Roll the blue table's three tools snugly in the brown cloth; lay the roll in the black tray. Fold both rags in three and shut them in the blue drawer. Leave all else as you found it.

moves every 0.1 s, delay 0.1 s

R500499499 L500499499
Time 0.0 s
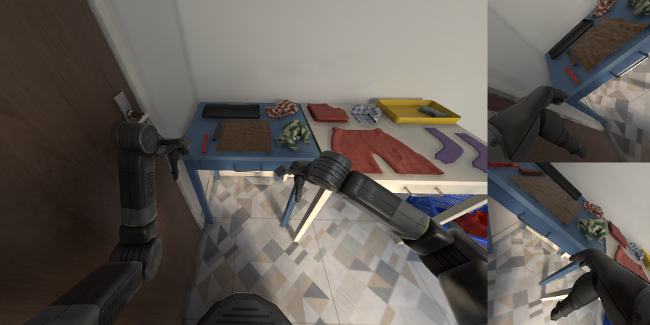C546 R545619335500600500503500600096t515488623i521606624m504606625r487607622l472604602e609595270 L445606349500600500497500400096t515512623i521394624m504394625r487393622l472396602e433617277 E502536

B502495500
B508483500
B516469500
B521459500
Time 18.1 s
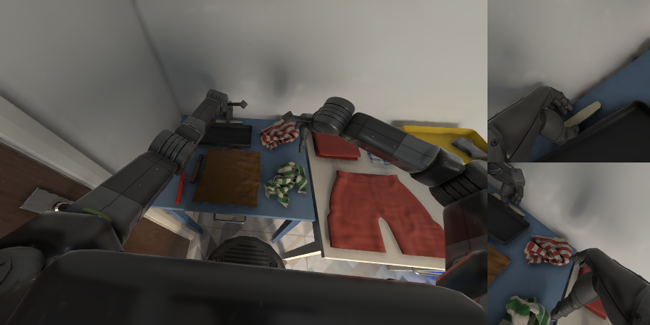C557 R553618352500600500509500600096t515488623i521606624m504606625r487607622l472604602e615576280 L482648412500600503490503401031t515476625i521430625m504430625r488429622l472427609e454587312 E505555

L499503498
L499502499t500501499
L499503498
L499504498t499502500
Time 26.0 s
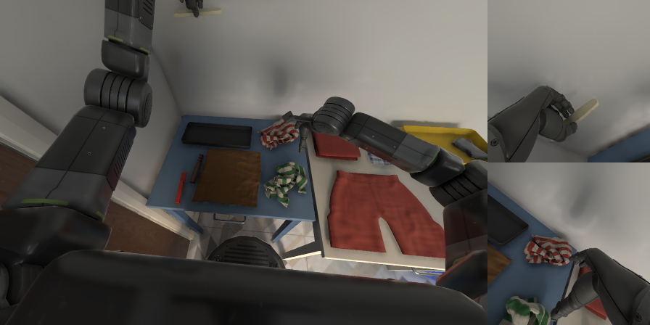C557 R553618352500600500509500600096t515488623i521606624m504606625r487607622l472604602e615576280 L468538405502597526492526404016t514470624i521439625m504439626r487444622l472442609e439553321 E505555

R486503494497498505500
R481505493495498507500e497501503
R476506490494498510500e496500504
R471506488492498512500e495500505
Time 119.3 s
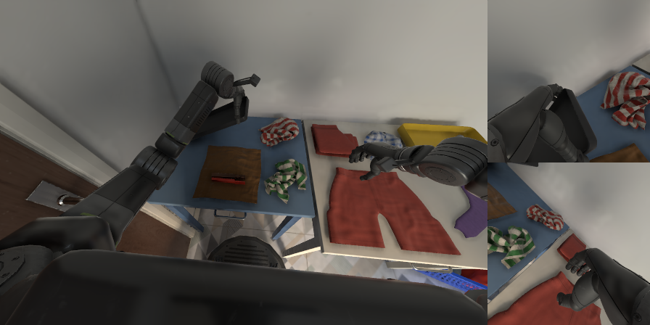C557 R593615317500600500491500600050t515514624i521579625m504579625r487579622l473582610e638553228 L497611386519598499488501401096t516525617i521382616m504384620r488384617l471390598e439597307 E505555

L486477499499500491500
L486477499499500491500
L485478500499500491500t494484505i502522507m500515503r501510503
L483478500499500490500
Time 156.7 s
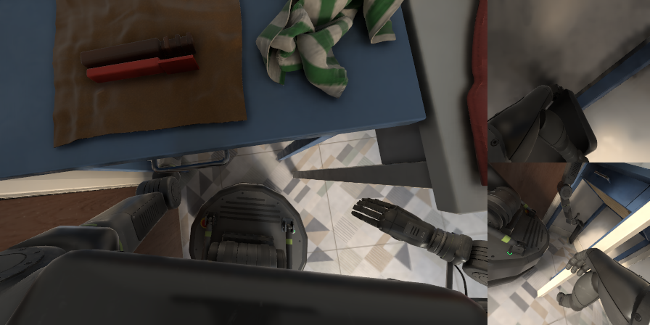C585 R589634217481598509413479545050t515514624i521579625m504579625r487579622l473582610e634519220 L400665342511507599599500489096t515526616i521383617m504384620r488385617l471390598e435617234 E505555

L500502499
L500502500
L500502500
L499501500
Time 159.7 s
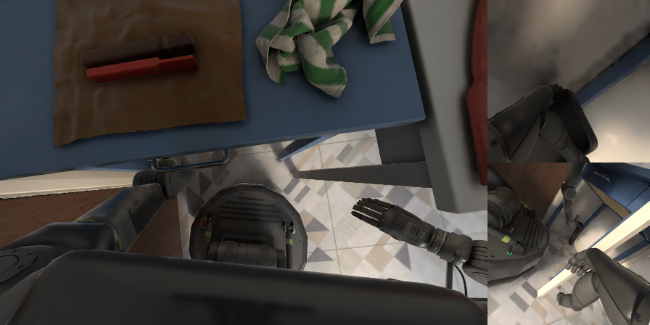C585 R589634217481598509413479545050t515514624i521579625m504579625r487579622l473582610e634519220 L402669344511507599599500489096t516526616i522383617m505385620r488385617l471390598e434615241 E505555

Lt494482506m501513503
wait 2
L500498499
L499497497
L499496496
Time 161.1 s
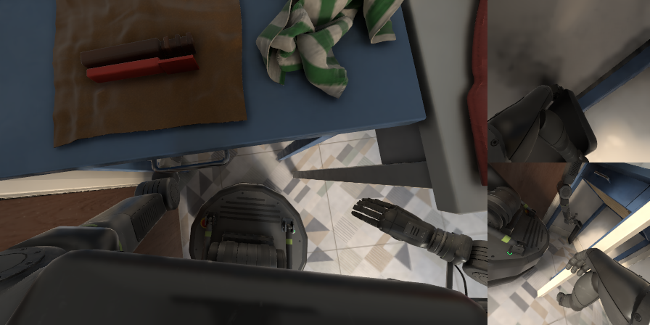C585 R589634217481598509413479545050t515514624i521579625m504579625r487579622l473582610e634519220 L400668338511507599599500489096t515526616i521383617m505384620r488385617l471390598e434617233 E505555

L501499488500498500500
L503499487500498500500
L503499487501498500500
L503499487501498500500
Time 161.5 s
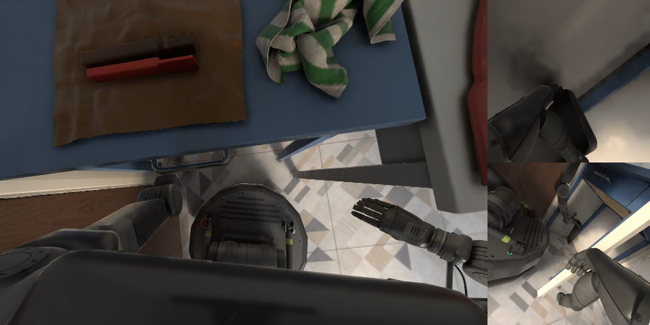C585 R589634217481598509413479545050t515514624i521579625m504579625r487579622l473582610e634519220 L400668334509507599600501491096t515526616i521383617m505384620r488385617l471390598e436618229 E505555

L503498488500497500500
L502499487500497500500
L503499487
L502499487500498500500
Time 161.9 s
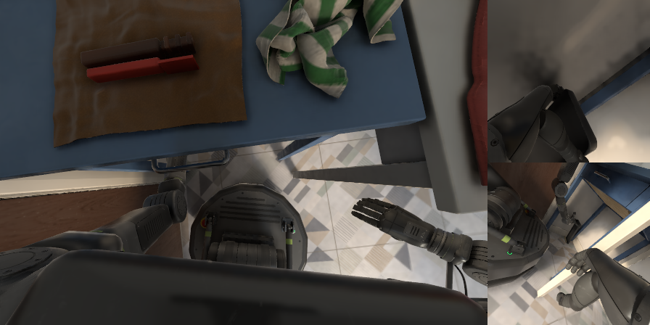C585 R589634217481598509413479545050t515514624i521579625m504579625r487579622l473582610e634519220 L401668329505507600600501495096t515526616i521383617m505384620r488385617l471390598e439619224 E505555

L503499487500497499500
L503498487
L503499487501498500500
L503499488501498500500t497483506
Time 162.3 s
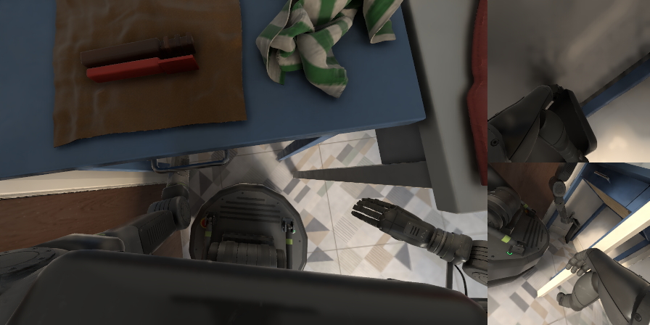C585 R589634217481598509413479545050t515514624i521579625m504579625r487579622l473582610e634519220 L402668324502507600600500498096t515526616i521383617m505384620r488385617l471390598e442619219 E505555

L503499487500497500500
L503499487500497500500
L503499487
L503500487500498500500e502500489
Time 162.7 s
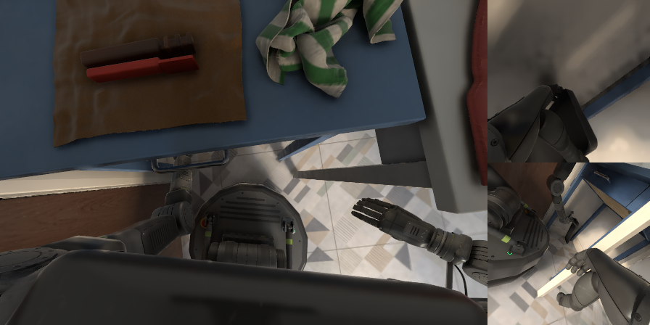C585 R589634217481598509413479545050t515514624i521579625m504579625r487579622l473582610e634519220 L403668319499507600600500501096t516526616i521383617m505384621r488385617l471390598e445619215 E505555

L503499487499498500500e501500488
L503499488499497500500e501499489
L503499487e502499490
L503500487500498499500e502499490
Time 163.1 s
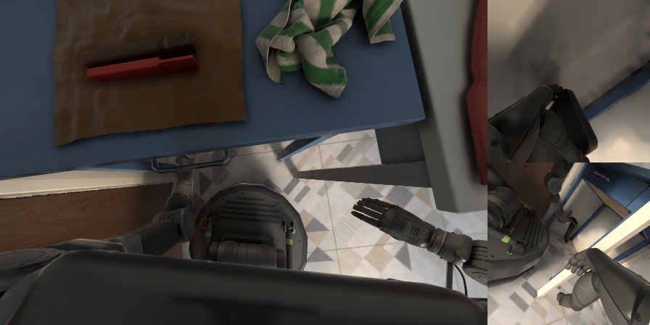C585 R589634217481598510413479545050t515514624i521579625m504579625r487579622l473582610e634519220 L405668315496507600600501504096t516526616i521383617m505385621r488385618l471390598e445619211 E505555

L502500488500498499500e502500490
L502500492499498499500e502500494
Le501500497
hold
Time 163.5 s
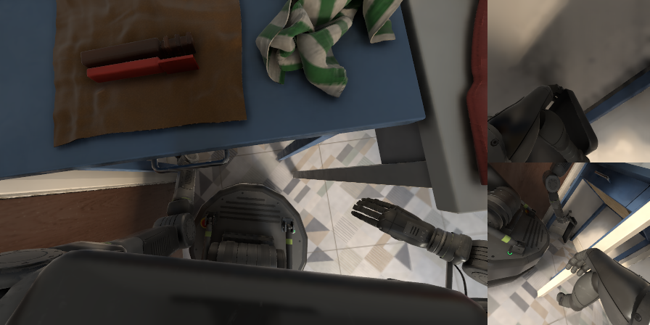C585 R589634217481598509413479545050t515514624i521579625m504579625r487579622l473582610e634519220 L405668311493507599600500507096t517526616i521383617m505385621r488385618l471390598e446619208 E505555

hold
L499496500
L499492499501500500500
L499488499e498500493
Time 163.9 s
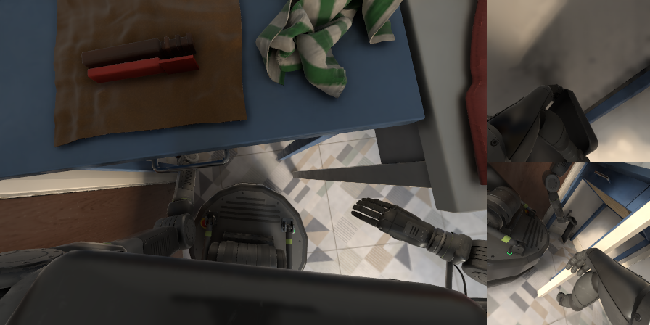C585 R589634217481598509413479545050t515514624i521579625m504579625r487579622l473582610e634519220 L405668311493508599600500507096t516526616i521383617m505385621r488385618l471390598e446619207 E505555

L500488501t494482506i500522507m500513502r501513504e496500493
L499491507499501500500e493500499
L498494514497501500500e493501505
L497495518496501500500
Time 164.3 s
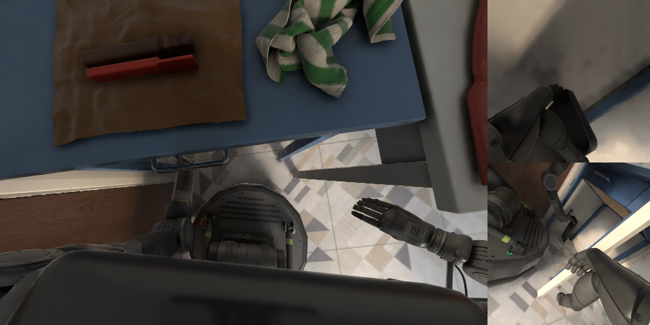C585 R589634217481598509413479545050t515514624i521579625m504579625r487579622l473582610e634519220 L405664312494508599600500506096t515526616i522383617m504384621r488385617l471390598e445619205 E505555

L498497518496502500500
L498497518496502500500
L497496518497501500500
L497497518496501500500
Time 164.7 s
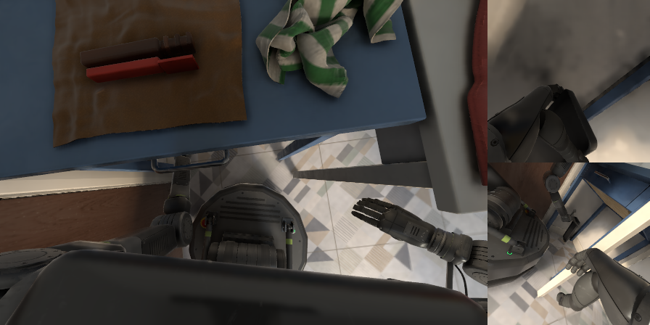C585 R589634217481598509413479545050t515514624i521579625m504579625r487579622l473582610e634519220 L404663319496514599600501504096t515526616i522383617m505384621r488385617l471390598e444619208 E505555

L497497518496501500500e498500513
L497497517496501500500e494500512
L498497517496502500500
L497497518496502500500
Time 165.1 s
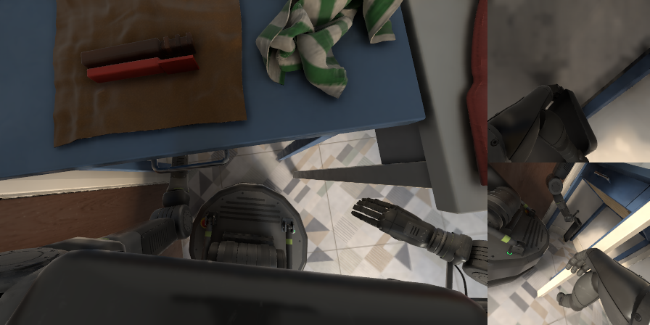C585 R589634217481598510413479545050t515514624i521579625m504579625r487579622l473582610e634519220 L404663326497519598600501503096t515526616i522383617m505384621r488385617l471390598e443619213 E505555

L497496518496501500500
L497496518496501500500
L498497518496501500500
L497497517496501500500
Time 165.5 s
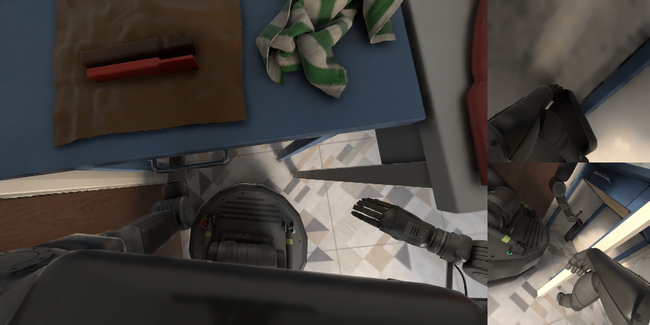C585 R589634217481598509413479545050t515514624i521579625m504579625r487579622l473582610e634519220 L403662333499525597600501500096t515526616i522383617m505384621r488385617l471390598e444619219 E505555

L498497516497501500500e500499515
L499498510498501500500e498499509
L499498504e497500504
hold
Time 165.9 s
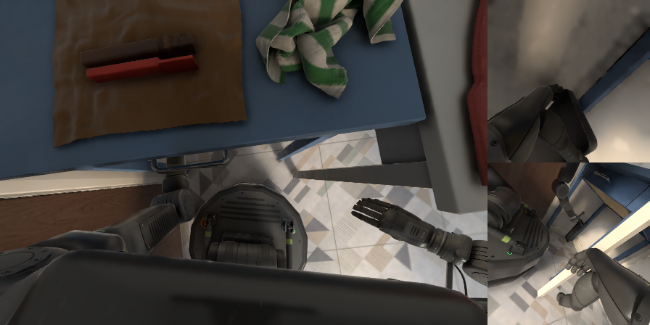C585 R589634217481598509413479545050t515514624i521579625m504579625r487579622l473582610e634519219 L402662339500528596600502499096t515526616i522383617m505384621r488385617l471390598e445619224 E505555

hold
hold
L499501499499502500500
L498504499499503500500
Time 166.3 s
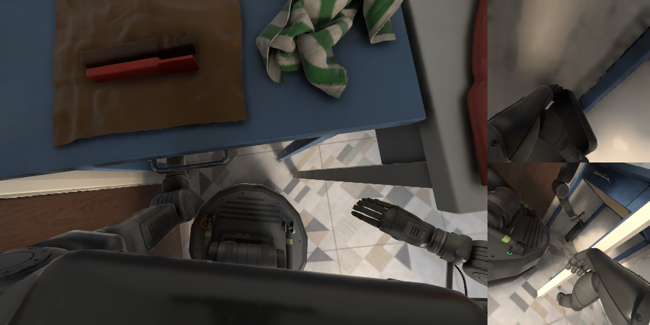C585 R589634217481598509413479545050t515514624i521579625m504579625r487579622l473582610e634519220 L402662339501529596600501499096t515526616i522383617m505384621r488385617l471390598e444619224 E505555

L496505498499504500500
L496505498499504500500
L496504498498505500500
L498504498498504500500
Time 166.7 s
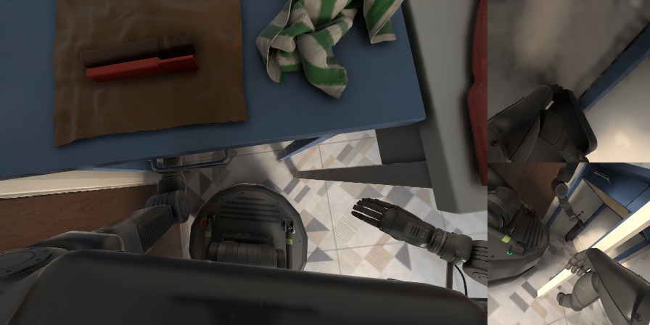C585 R589634217481598509413479545050t515514624i521579625m504579625r487579622l473582610e634519220 L401664338506530595600502494096t515526616i522383617m505384621r488385617l471390598e441619224 E505555

L498502498499503499500
hold
L499499500
Lt496483506i499522507r500513504
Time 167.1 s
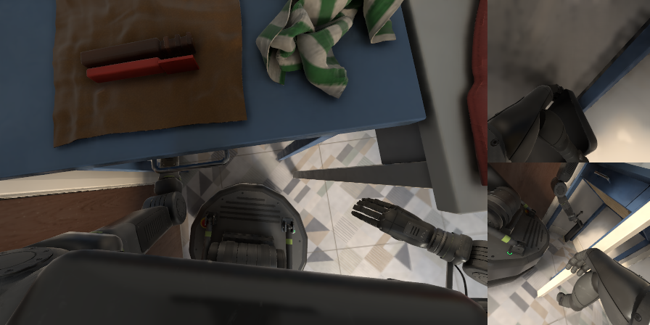C585 R589634217481598509413479545050t515514624i521579625m504579625r487579622l473582610e634519220 L401665338509532594599501490096t515526616i522383617m505384621r488385617l471390598e439619223 E505555

hold
L499499500
L499500500
L500502500
L500503500
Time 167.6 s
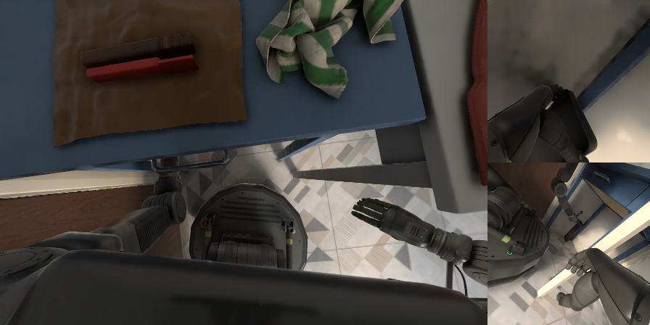C585 R589634217481598509413479545050t515514624i521579625m504579625r487579622l473582610e634519220 L401666338509532594599501490096t515526616i521383617m504385621r488385618l471390598e438619223 E505555

L500503500
L500499499
hold
hold
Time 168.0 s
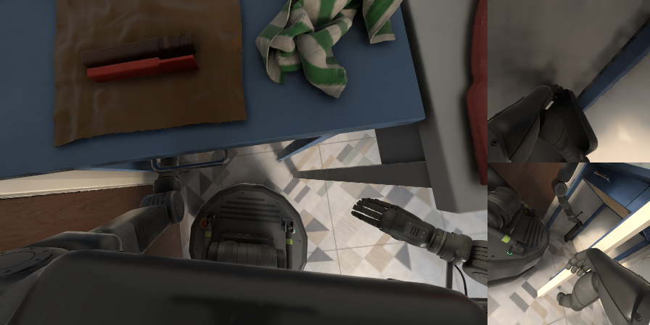C585 R589634217481598510413479545050t515514624i521579625m504579625r487579622l473582610e634519220 L401666338509531594599501490096t516526616i521383617m504385621r488385618l471390598e437619224 E505555

hold
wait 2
L499497501
L499495503
L499495506
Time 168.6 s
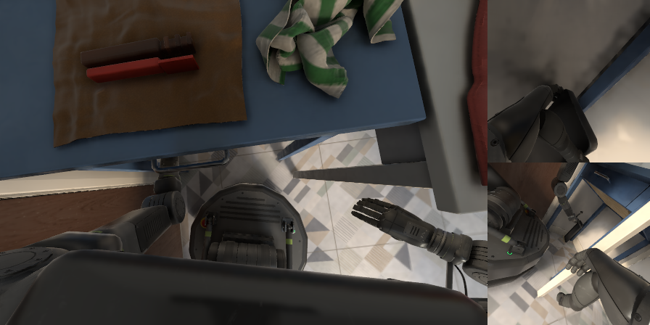C585 R589634217481598509413479545050t515514624i521579625m504579625r487579622l473582610e634519220 L401666338509532594599501490096t516526616i521383617m504385621r488385618l471390598e438619223 E505555

L499497507
L498498507
L498499507
L499498505
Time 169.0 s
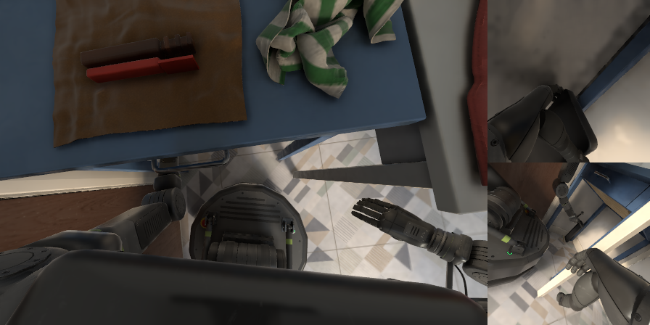C585 R589634217481598509413479545050t515514624i521579625m504579625r487579622l473582610e634519220 L400665341509532594599501490096t516526616i521383617m504385621r488385618l471390598e438618225 E505555

Lt494482506i501522507m501513502r502512504
hold
hold
hold
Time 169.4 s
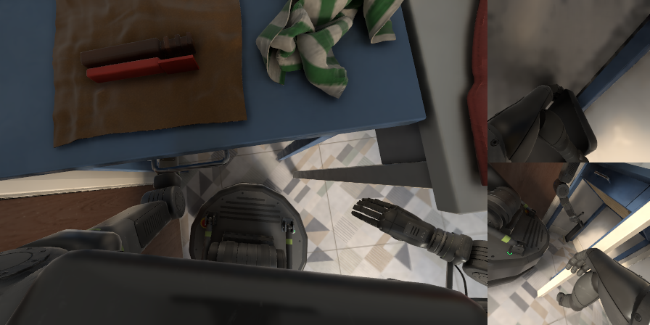C585 R589634217481598509413479545050t515514624i521579625m504579625r487579622l473582610e634519220 L400665342509531594599501490096t515526616i522383617m505384620r488385617l471390598e438618227 E505555

L500501499
L500502499
L499503500
L499502500
L499502500
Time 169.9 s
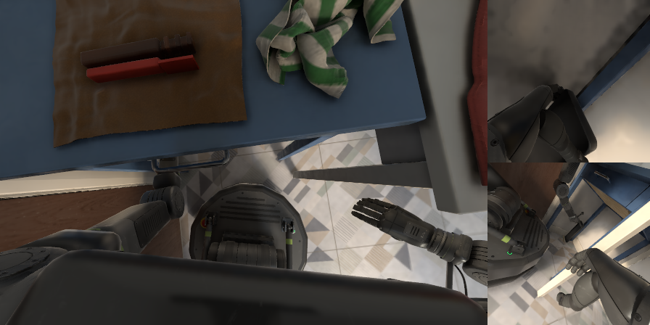C585 R589634217481598509413479545050t515514624i521579625m504579625r487579622l473582610e634519220 L400666342509532594599501490096t514526616i522383617m505384620r488385617l471390598e437618227 E505555

L499503499
L500503500
L500502500
L500502500t497483506i499522507r500513504
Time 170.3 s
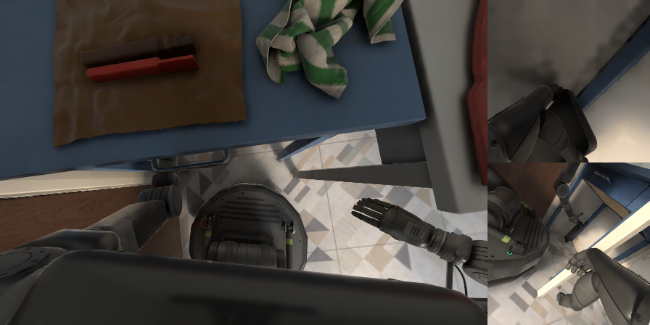C585 R589634217481598509413479545050t515514624i521579625m504579625r487579622l473582610e634519220 L400668342509531594600501490096t514526616i522383617m505384620r488385617l471390598e436618228 E505555

L499503499
L500499500
L500499499
hold
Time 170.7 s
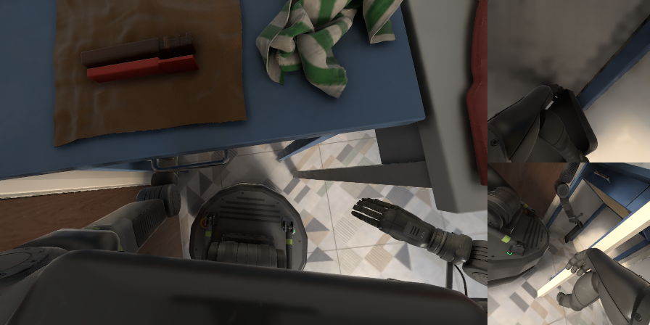C585 R589634217481598510413479545050t515514624i521579625m504579625r487579622l473582610e634519220 L400669342509531595600501490096t516526616i522383617m505384620r488385617l471390598e435618229 E505555

hold
hold
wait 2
L500498498
L500497497
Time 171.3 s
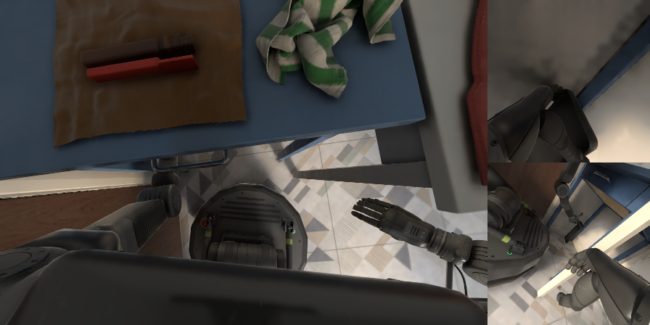C585 R589634217481598509413479545050t515514624i521579625m504579625r487579622l473582610e634519220 L400668342509532594599501490096t516526616i521383617m505385620r488385618l471390598e435618228 E505555

L501497494
L501497492
L501498490
L501498490
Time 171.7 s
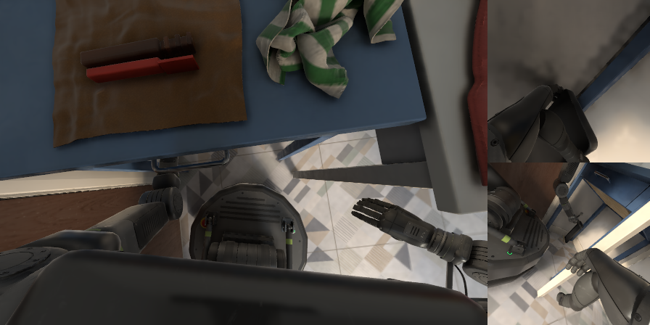C585 R589634216481598509413479545050t515514624i521579625m504579625r487579622l473582610e634519220 L401668340509532594599501490096t516526616i521383617m505385620r488385618l471390598e436618226 E505555

L503498490
L504499489
L504499488
L504499488
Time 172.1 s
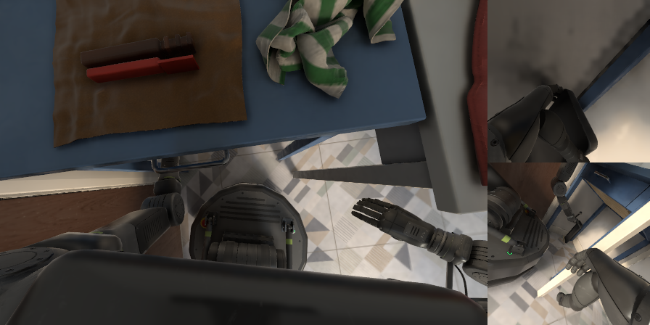C585 R589634217481598509413479545050t515514624i521579625m504579625r487579622l473582610e634519220 L402668336509531595599501490096t516526616i521383617m505385620r488385618l471390598e437619222 E505555

L505500488
L505500488t494482506i501522507r501511504
L505500488
L505499487r501509503
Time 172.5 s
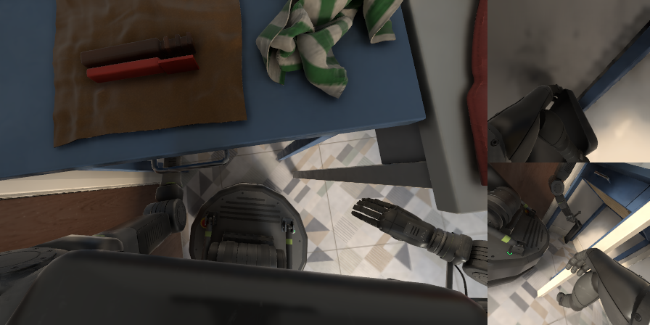C585 R589634217481598509413479545050t515514624i521579625m504579625r487579622l473582610e634519220 L404668332509531595599501490096t516526616i520383617m505385620r488385618l471390598e439619217 E505555

L505499487r501507502
L504500488
L504500488
L504499488i501521507r500509503
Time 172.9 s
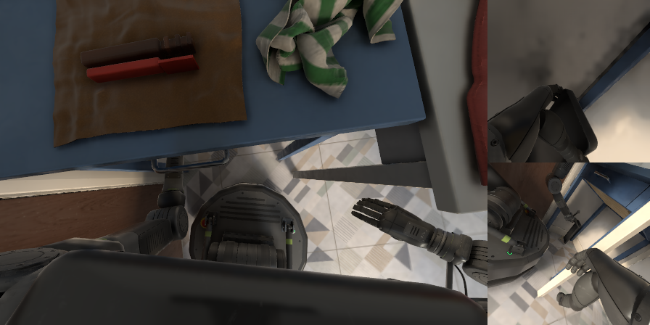C585 R589634217481598509413479545050t515514624i521579625m504579625r487579622l473582610e634519220 L406668327509531595599501490096t515526616i521383617m505385620r488385618l471390598e440619212 E505555

L505498488r500513504
L505499488
L505499488
L505499489
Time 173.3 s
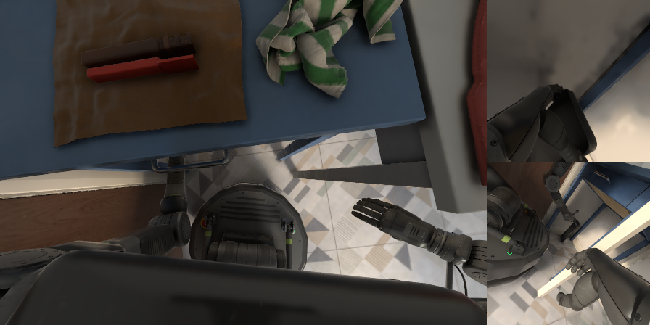C585 R589634217481598509413479545050t515514624i521579625m504579625r487579622l473582610e634519220 L408668322509532594600501490096t514526616i522383617m505384620r488385617l471390598e443619208 E505555

L505499489
L505499488
L505499488t497483506
L505499489
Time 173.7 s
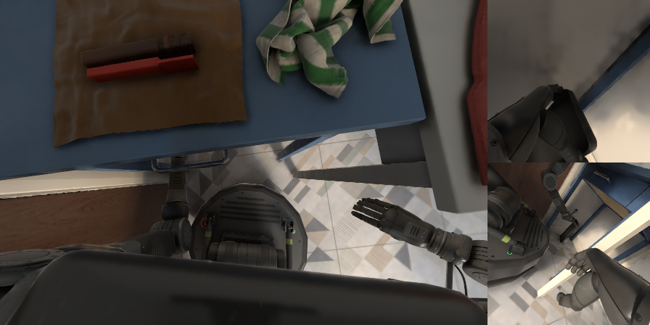C585 R589634217481598509413479545050t515514624i521579625m504579625r487579622l473582610e634519220 L410668318509532594600501490096t514526616i522383617m505384620r488385617l471390598e444618203 E505555

L503499493
hold
hold
hold
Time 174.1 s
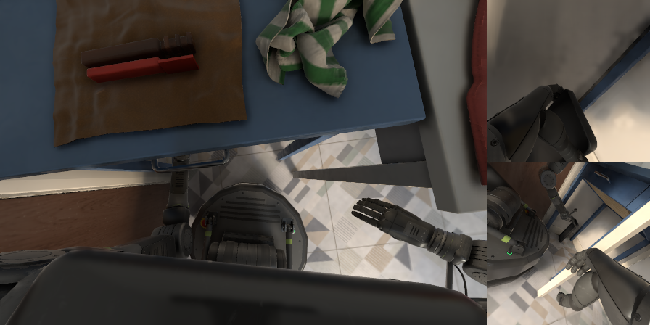C585 R589634217481598509413479545050t515514624i521579625m504579625r487579622l473582610e634519220 L411668315509532594600501490096t515526616i522383617m505384620r488385617l471390598e444618201 E505555

L504494502e500500499
L509488504e502500498
L512484505e504499498
L512485505t498483506i499522507e504499498
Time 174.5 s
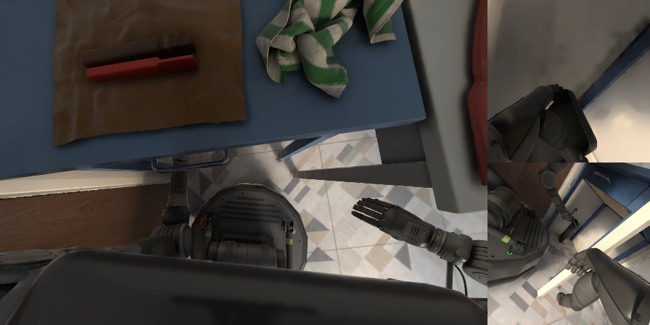C585 R589634217481598509413479545050t515514624i521579625m504579625r487579622l473582610e634519220 L413666316509531594599501490096t515526616i522383617m505384620r488385617l471390598e445618200 E505555

L511485505e502500499
L510486505e501500499
L507490503
hold
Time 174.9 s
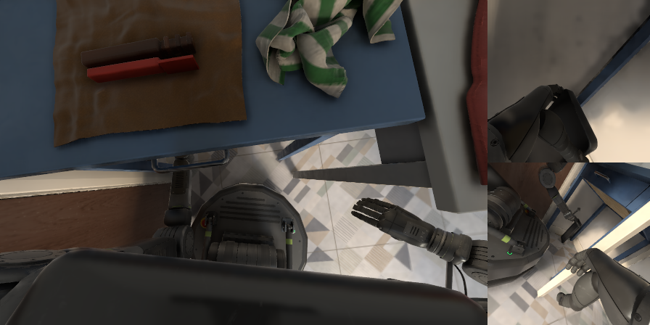C585 R589634217481598509413479545050t515514624i521579625m504579625r487579622l473582610e634519220 L417661318509532594600501490096t516526616i521383617m505385620r488385618l471390598e446618199 E505555

L500498500
hold
hold
L496499507501497500500e494502509
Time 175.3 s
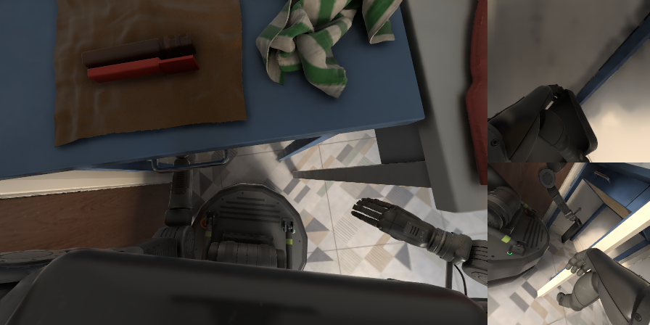C585 R589634217481598509413479545050t515514624i521579625m504579625r487579622l473582610e634519220 L418660319509532594600501490096t516526616i521383617m505385620r488385618l471390598e446618199 E505555

L493499514502495500500e489504517
L490499519502493501500e486504523
L490500518502494500500e487503524
L490499519502493500500e487502525
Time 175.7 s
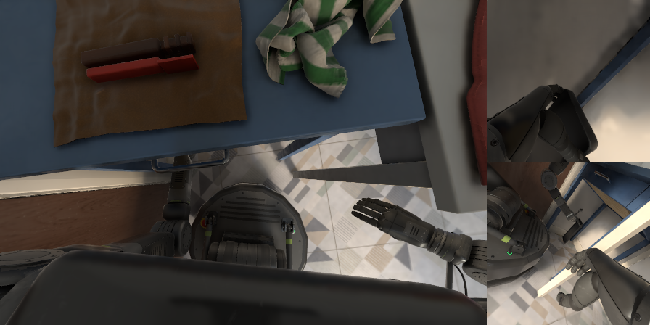C585 R589634217481598509413479545050t515514624i521579625m504579625r487579622l473582610e634519220 L416660323504530595600501496096t516526616i521383617m504385620r488385618l471390598e443618204 E505555

L490499518501494500500e488501525
L490500518501493500500t495482506i501522507r501512504e489500527
L490500518501493500500e489499528
L491499518502493500500e490499529
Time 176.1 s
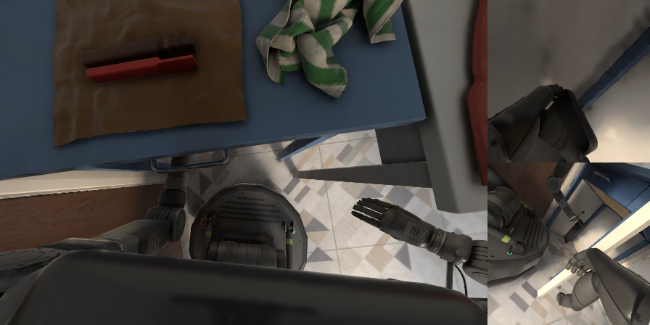C585 R589634217481598510413479545050t515514624i521579625m504579625r487579622l473582610e634519220 L411660330495528596600502505096t516526616i521383617m504385620r488385618l471390598e438619214 E505555

L489499519502494500500e492498529
L490499519502494500500e497497529
L489499519501494500500
L491499518501493500500
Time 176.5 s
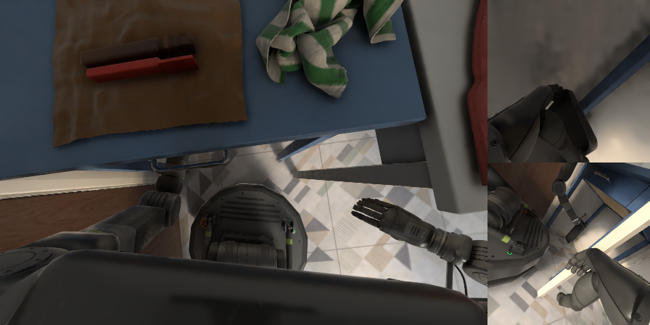C585 R589634217481598509413479545050t515514624i521579625m504579625r487579622l473582610e634519220 L407660338486525596599502514096t516526616i522383617m505384620r488385618l471390598e435618225 E505555

L491499517501493500500
L494499512
hold
hold
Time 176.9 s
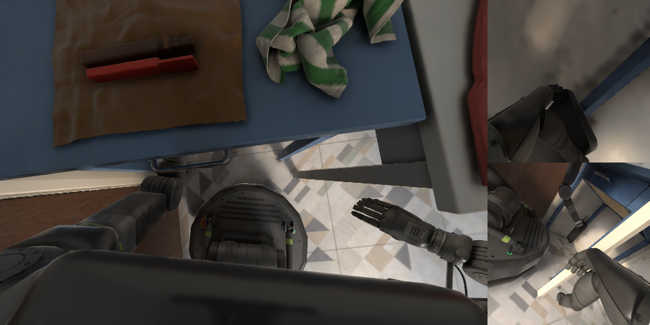C585 R589634216481598509413479545050t515514624i521579625m504579625r487579622l473582610e634518219 L404660344478524595598502522096t516526616i522383617m505384620r488385618l471390598e437616236 E505555

hold
L500499499
L502499498 B501502500
L504499495 B503504500
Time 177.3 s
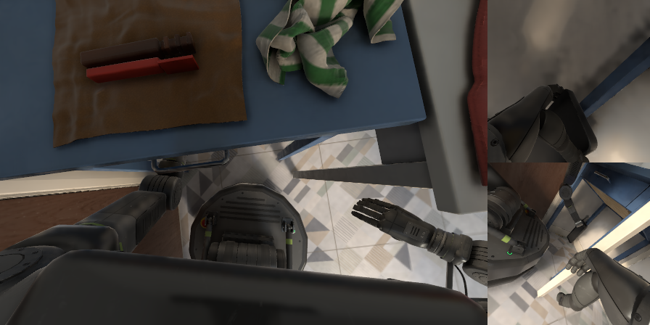C585 R589634216481598509413479545050t515514624i521579625m504579625r487579622l473582610e634518220 L403660344479524595598502522096t516526616i522383617m505384620r488385618l471390598e436616236 E505555

L506499493 B506507500
L508499491 B508509500
L510499491501500500500 B509511500
L510499491 B508510500
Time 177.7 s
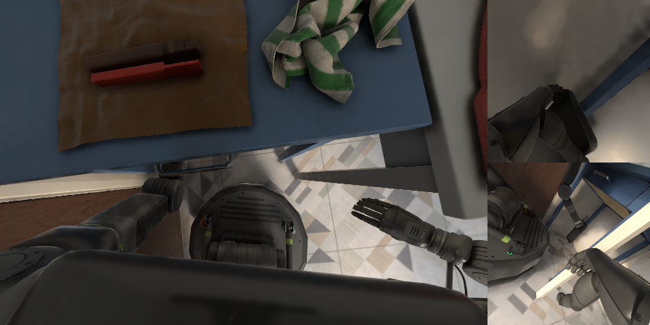C585 R589634217481598509413479545050t515514624i521579625m504579625r487579622l473582610e634519220 L406660342479524595598502522096t516526616i522383617m505384620r488385618l471390598e437617233 E505555

L508498492 B507509500
L506498493 B506507500
L504498495 B504505500
hold
